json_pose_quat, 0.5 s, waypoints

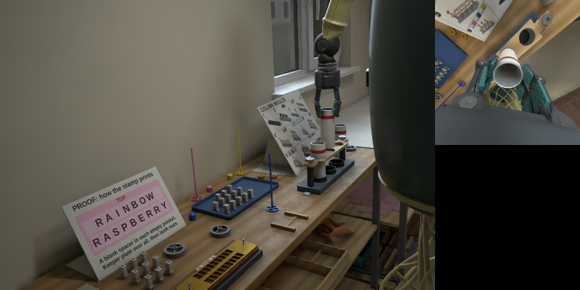R 386 -650 250, 0 0 -100, -95 -30 0, 48. Camera 140 784 558, 42 -87 -27, -91 -41 -8
{"arm": {"position": [0.386, -0.650, 0.250], "rotation": [0.002, -0.807, 0.590, 0.000], "gripper": 0.048}}

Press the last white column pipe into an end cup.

{"arm": {"position": [0.386, -0.648, 0.251], "gripper": 0.036}}
